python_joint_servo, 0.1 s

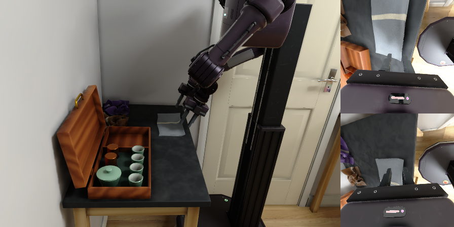R joints -50 -9 9 115 -8 -40 84, 255 -243 54, 42 0 -91, -91 0 -42, 32. L joints 40 8 -110 91 -47 -73 66, 255 -47 54, 41 0 -91, -91 -1 -41, 31. Torso joints 945. Base. Camera 454 1040 600, -10 -90 -41, -99 8 6
right.servo_j([-0.865, -0.157, 0.158, 1.999, -0.144, -0.694, 1.473])
right.gripper.move(0.032)
left.servo_j([0.704, 0.139, -1.916, 1.595, -0.816, -1.280, 1.161])
left.gripper.move(0.031)
torso.move(0.945)
base.move(0.000, 0.000, 0.000)

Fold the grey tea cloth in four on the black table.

right.servo_j([-0.834, -0.151, 0.177, 2.040, -0.170, -0.801, 1.495])
left.servo_j([0.620, 0.171, -1.765, 1.605, -0.882, -1.319, 1.179])
